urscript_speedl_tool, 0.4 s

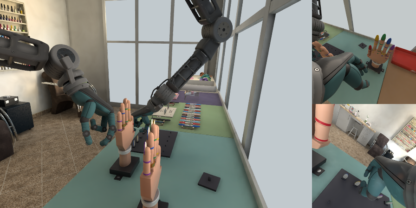R -76 368 784, -7 100 2, -96 -7 26, 6, tips 17 32 106, 18 62 108, 6 43 74, -10 41 66. L -146 223 422, 3 84 -54, -82 -29 -49, 22, tips 15 -28 124, 24 -66 125, 6 -66 125, -10 -40 66. Camera 425, 1 28 96, 100 -2 0

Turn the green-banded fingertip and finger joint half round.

speedl(in_tool([0.000, 0.000, 0.000, 0.00, 0.00, 0.00]), a=5) # right
rq_move(240) # right
set_thumb([0.000, 0.000, 0.000]) # right
set_index([0.000, 0.000, 0.000]) # right
set_middle([0.000, 0.000, 0.000]) # right
set_ring([0.000, 0.000, 0.000]) # right
speedl(in_tool([0.042, -0.109, -0.057, -0.19, 0.00, -1.31]), a=5) # left
rq_move(197) # left
set_thumb([0.000, 0.000, 0.000]) # left
set_index([0.000, 0.000, 0.000]) # left
set_middle([0.000, 0.000, 0.000]) # left
set_ring([0.000, 0.000, 0.000]) # left
